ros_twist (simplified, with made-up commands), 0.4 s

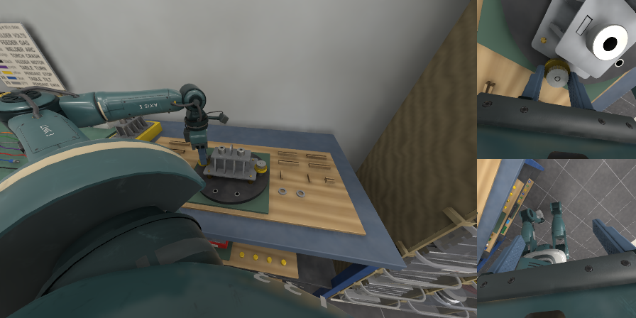R 303 -180 344, 0 0 -100, 0 -100 0, 110. L 279 478 86, 0 0 -100, -51 -86 0, 38. Base. Head 49 40. Camera 85 64 445, 50 58 -64, 76 -65 0

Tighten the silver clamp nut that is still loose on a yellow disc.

right_twist: {linear: {x: 0.000, y: 0.000, z: 0.000}, angular: {x: 0.00, y: 0.00, z: 0.00}}
right_gripper: {position: 0.110}
left_twist: {linear: {x: 0.000, y: 0.000, z: 0.000}, angular: {x: 0.00, y: 0.00, z: 0.01}}
left_gripper: {position: 0.023}
cmd_vel: {linear: {x: 0.000, y: 0.000}, angular: {z: 0.000}}
head: {pan: 0.00, tilt: 0.00}
